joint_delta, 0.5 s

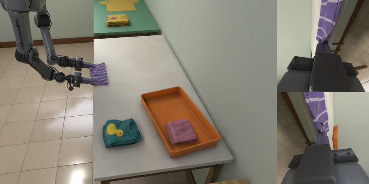R joints -11 5 -68 49 70 12 -46, 291 -102 15, 97 0 -26, 26 0 97, 3. L joints -12 5 -64 51 67 14 -49, 291 101 14, 96 0 -26, -26 0 -96, 6. Torso joints 608. Base. Camera 415 -1387 933, 12 77 -63, 99 -16 0

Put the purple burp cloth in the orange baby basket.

R497498501495502504503501 L497496502493502505504498 B500500500
